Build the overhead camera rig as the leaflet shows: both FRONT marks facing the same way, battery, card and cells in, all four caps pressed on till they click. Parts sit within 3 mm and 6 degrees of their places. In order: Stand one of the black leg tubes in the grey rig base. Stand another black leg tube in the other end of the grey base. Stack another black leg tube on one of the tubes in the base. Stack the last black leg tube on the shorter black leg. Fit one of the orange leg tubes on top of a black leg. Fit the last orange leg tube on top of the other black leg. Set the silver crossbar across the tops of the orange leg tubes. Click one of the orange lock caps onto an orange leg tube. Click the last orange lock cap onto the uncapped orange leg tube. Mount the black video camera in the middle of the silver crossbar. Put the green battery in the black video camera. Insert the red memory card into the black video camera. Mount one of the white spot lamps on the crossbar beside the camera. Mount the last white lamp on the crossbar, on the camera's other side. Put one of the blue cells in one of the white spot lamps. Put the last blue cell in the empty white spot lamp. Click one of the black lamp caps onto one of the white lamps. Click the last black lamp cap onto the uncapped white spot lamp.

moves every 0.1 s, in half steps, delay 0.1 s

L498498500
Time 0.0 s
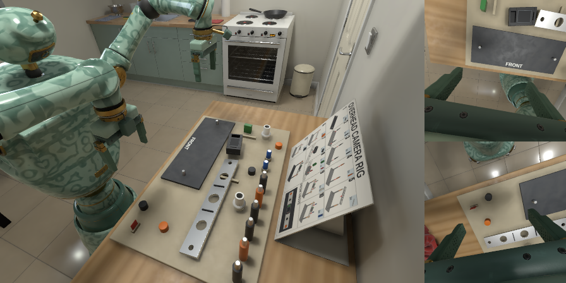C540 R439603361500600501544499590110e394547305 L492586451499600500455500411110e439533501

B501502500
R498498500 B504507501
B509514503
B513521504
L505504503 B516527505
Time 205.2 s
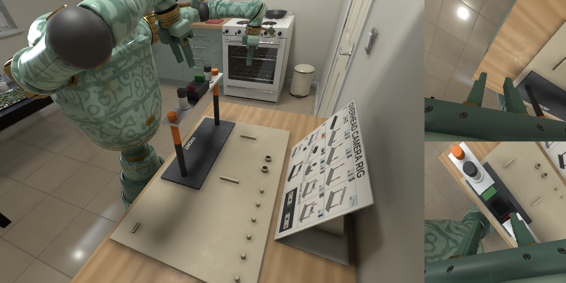C540 R476563419519597516564500423050e443523342 L540600510490600501492500400030e489549554

R443468411491522510500
R442468414492522512500e437488449
R443468416494522511500
R443470416495520509500
R449472426494516507500
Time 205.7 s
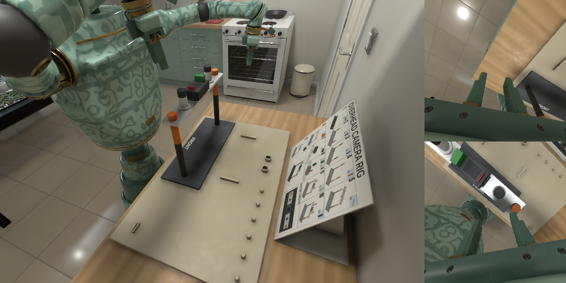C540 R461555396514599508547500412050e425520327 L540600510490600501492500400030e489549554

R457478440496510506500
R469486459498506505500
R483492475
R493496488499502503500
hold
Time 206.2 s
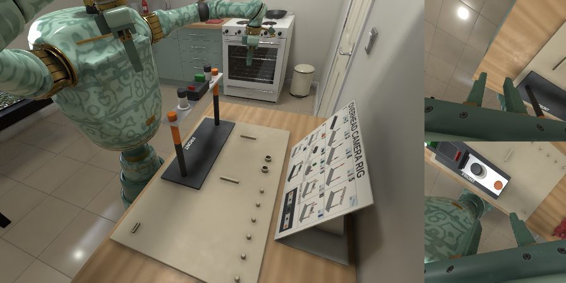C540 R453551384511599505541500409050e415519322 L540600510490600501492500400030e489549554

hold
hold
hold
hold
hold
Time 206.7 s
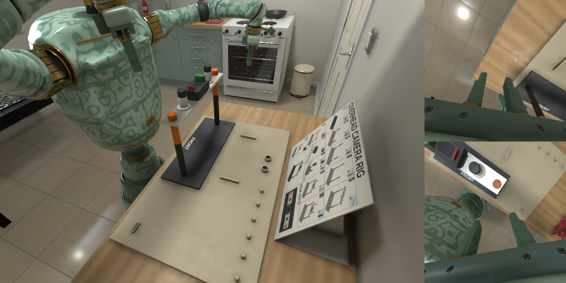C540 R452551384510599505541500409050e415519322 L540600510490600501492500400030e489549554

hold
hold
hold
hold
hold
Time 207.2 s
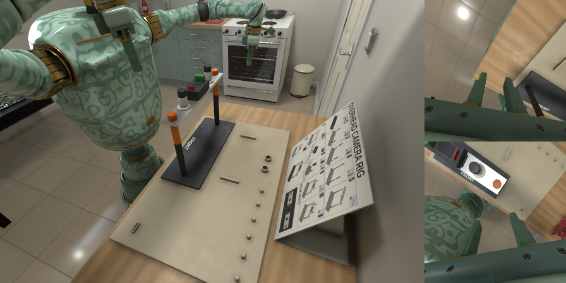C540 R452551384510599505541500409050e415519322 L540600510490600501492500400030e489549554

done
